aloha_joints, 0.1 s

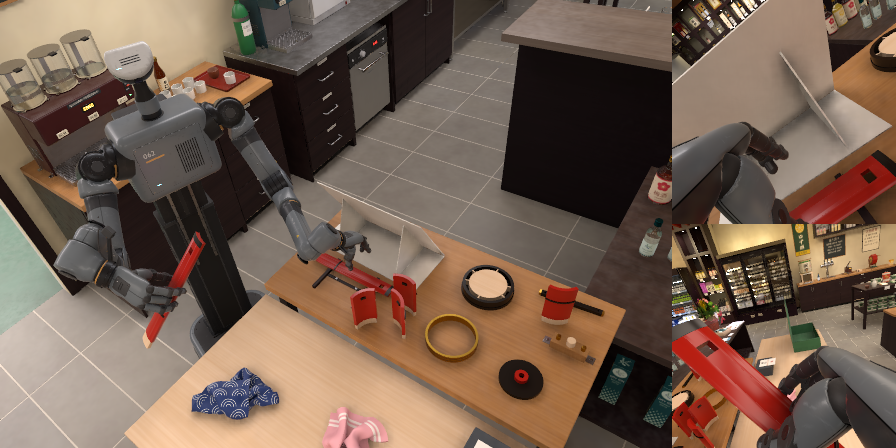R joints 39 21 14 106 54 -97 41, 628 -203 465, -1 74 -67, 100 0 -1, 23, tips 21 16 126, 26 70 127, 6 39 103, -15 69 123. L joints 26 13 -13 71 -17 -113 115, 559 351 117, 0 5 -100, 31 -95 -5, 71, tips 19 -5 124, 28 -97 126, 6 -88 125, -13 -42 76. Torso joints 823. Base. Camera 1557 -249 1361, -64 35 -68, 57 82 -12
[0.460, 0.227, -0.221, 1.245, -0.300, -1.973, 2.004, 0.74, 0.019, -0.005, 0.124, 0.028, -0.097, 0.126, 0.006, -0.088, 0.125, -0.013, -0.042, 0.076, 0.674, 0.372, 0.252, 1.858, 0.949, -1.690, 0.715, 0.24, 0.021, 0.016, 0.126, 0.026, 0.070, 0.127, 0.006, 0.039, 0.103, -0.015, 0.069, 0.123, 0.823, 0.000, 0.000, 0.000]

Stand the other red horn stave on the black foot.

[0.451, 0.226, -0.223, 1.243, -0.301, -1.961, 2.006, 0.69, 0.019, -0.006, 0.124, 0.029, -0.103, 0.124, 0.006, -0.075, 0.123, -0.013, -0.045, 0.083, 0.674, 0.372, 0.252, 1.859, 0.949, -1.691, 0.716, 0.08, 0.020, 0.031, 0.124, 0.025, 0.061, 0.126, 0.006, 0.042, 0.105, -0.014, 0.063, 0.122, 0.823, 0.000, 0.000, 0.000]
